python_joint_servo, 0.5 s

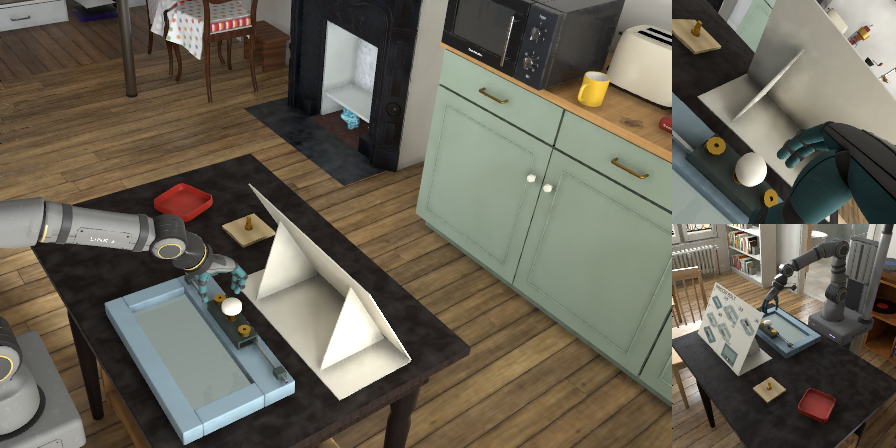R joints 0 -2 -14 112 13 34 -21, 485 -69 893, 0 0 -100, 100 -2 0, 54, tips 13 6 104, 20 72 105, 5 72 105. Torso joints 373. Base. Camera 7 -1019 1851, 50 63 -59, 81 -58 8
arm.servo_j([0.006, -0.030, -0.236, 1.954, 0.230, 0.600, -0.373])
arm.gripper.move(0.054)
arm.move_thumb(0.013, 0.006, 0.104)
arm.move_index(0.020, 0.072, 0.105)
arm.move_middle(0.005, 0.072, 0.105)
torso.move(0.373)
base.move(0.000, 0.000, 0.000)

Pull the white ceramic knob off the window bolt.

arm.servo_j([0.009, 0.137, -0.203, 1.959, 0.337, 0.430, -0.444])
arm.move_index(0.020, 0.073, 0.105)
